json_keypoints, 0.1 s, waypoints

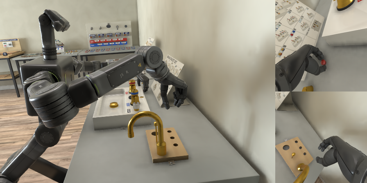R 544 -336 221, 0 0 -100, 92 39 1, 27, tips 15 26 125, 24 68 126, 6 68 125, -10 41 66, -21 39 60. L 516 454 17, -1 0 -100, -61 79 0, 28, tips 15 -26 124, 23 -68 125, 6 -68 125, -10 -41 66, -21 -39 60. Base. Camera 367 -1003 519, 7 94 -33, 99 -10 -6
{"right": {"points": [543.8, -336.5, 341.4, 522.5, -345.4, 221.2, 566.1, -326.7, 221.5], "thumb": [15.2, 25.6, 124.6], "index": [23.5, 68.3, 125.7], "middle": [6.4, 67.8, 125.3], "ring": [-9.6, 40.6, 66.1], "little": [-21.3, 39.3, 59.7]}, "left": {"points": [516.7, 454.2, 136.7, 501.6, 473.2, 16.8, 530.5, 435.4, 16.6], "thumb": [14.9, -25.7, 124.4], "index": [23.2, -68.2, 125.0], "middle": [6.0, -68.3, 125.3], "ring": [-9.7, -40.5, 66.0], "little": [-20.8, -39.3, 59.5]}, "base": [0.0, 0.0, 0.000]}

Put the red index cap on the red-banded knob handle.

{"right": {"points": [543.0, -336.9, 341.4, 522.3, -346.0, 221.2, 565.6, -327.0, 221.7], "thumb": [14.9, 25.5, 124.7], "index": [23.4, 66.8, 125.0], "middle": [6.4, 67.7, 125.6], "ring": [-9.6, 40.6, 66.2], "little": [-21.1, 39.3, 59.7]}, "left": {"points": [516.4, 454.4, 132.7, 501.4, 473.4, 12.8, 530.5, 435.5, 12.7], "thumb": [15.0, -25.6, 124.4], "index": [23.2, -68.4, 125.0], "middle": [6.0, -68.5, 125.4], "ring": [-9.8, -40.5, 66.0], "little": [-21.3, -39.5, 58.8]}, "base": [0.0, 0.1, 0.000]}
